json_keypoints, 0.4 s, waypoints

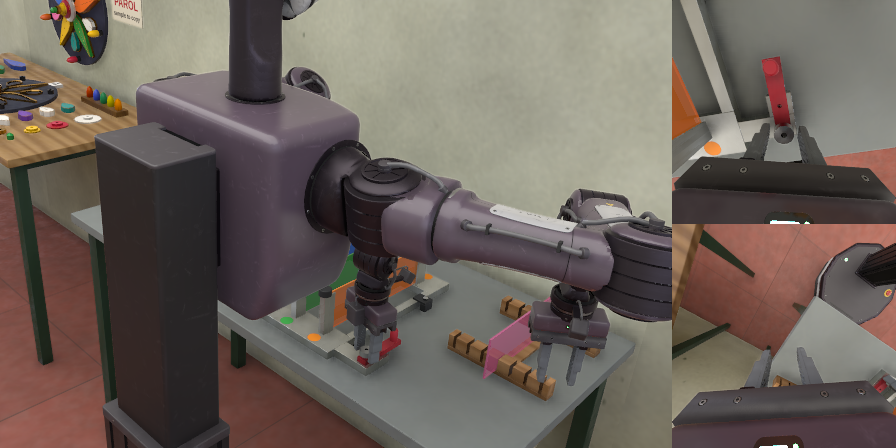R 385 -361 183, 0 0 -100, -59 80 0, 36. L 358 9 44, -1 0 -100, -26 -97 0, 40. Base. Camera -574 -731 891, 67 60 -44, 69 -72 6
{"right": {"points": [384.5, -361.6, 302.6, 401.2, -383.7, 182.5, 367.9, -338.7, 182.6]}, "left": {"points": [358.7, 8.3, 164.2, 350.3, -20.0, 44.1, 365.8, 37.6, 44.2]}, "base": [0.0, 0.0, 0.000]}

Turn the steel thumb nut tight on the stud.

{"right": {"points": [384.6, -361.7, 302.5, 413.0, -399.8, 182.3, 356.0, -322.6, 182.7]}, "left": {"points": [358.4, 8.6, 201.0, 344.8, -39.5, 81.1, 370.8, 56.6, 80.9]}, "base": [0.1, 0.1, 0.000]}
